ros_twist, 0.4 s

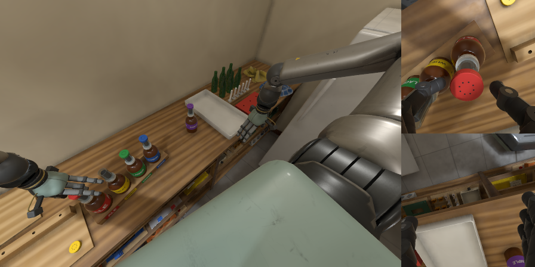R 360 -503 1097, 0 -1 -100, 0 100 -1, 126, tips 0 -75 145, 23 74 147, 0 74 147, -23 74 147. L 490 298 1100, 0 -1 -100, 33 94 -1, 55, tips 0 37 145, 23 -96 135, 0 -36 146, -23 -96 135. Base. Camera 119 -40 1655, 52 -32 -79, -52 -85 0

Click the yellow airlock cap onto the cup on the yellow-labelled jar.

right_twist: {linear: {x: 0.000, y: 0.000, z: 0.000}, angular: {x: 0.00, y: 0.00, z: 0.00}}
right_gripper: {position: 0.126}
right_thumb: {thumb_x: 0.000, thumb_y: 0.000, thumb_z: 0.000}
right_index: {index_x: 0.000, index_y: 0.000, index_z: 0.000}
right_middle: {middle_x: 0.000, middle_y: 0.000, middle_z: 0.000}
right_ring: {ring_x: 0.000, ring_y: 0.000, ring_z: 0.000}
left_twist: {linear: {x: -0.004, y: 0.005, z: 0.034}, angular: {x: 0.00, y: 0.00, z: 0.00}}
left_gripper: {position: 0.055}
left_thumb: {thumb_x: 0.000, thumb_y: 0.000, thumb_z: 0.000}
left_index: {index_x: 0.000, index_y: -0.004, index_z: -0.004}
left_middle: {middle_x: 0.000, middle_y: 0.000, middle_z: 0.000}
left_ring: {ring_x: 0.000, ring_y: -0.004, ring_z: -0.004}
cmd_vel: {linear: {x: 0.000, y: 0.000}, angular: {z: 0.000}}
